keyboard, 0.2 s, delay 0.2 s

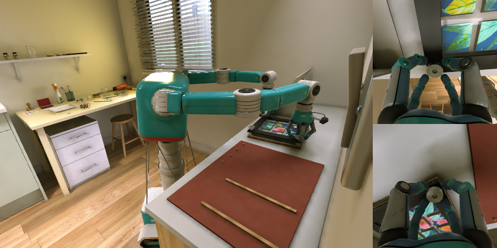R 471 414 754, 0 100 0, -93 0 36, 36, tips 0 -25 123, 25 0 123, 0 25 123, -25 0 123. L 435 412 1053, 0 100 0, 2 0 -100, 38, tips 0 26 123, 26 0 124, 0 -26 123, -26 0 124. Base. Camera 472, -3 38 92, 100 8 0

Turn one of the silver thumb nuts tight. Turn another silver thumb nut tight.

R> q4 x26 thumb 0 -2 0 index -3 0 0 middle 0 3 0 L> q4 x27 thumb 0 1 -1 index -3 0 -1 middle 0 4 -1 ring 5 0 -2
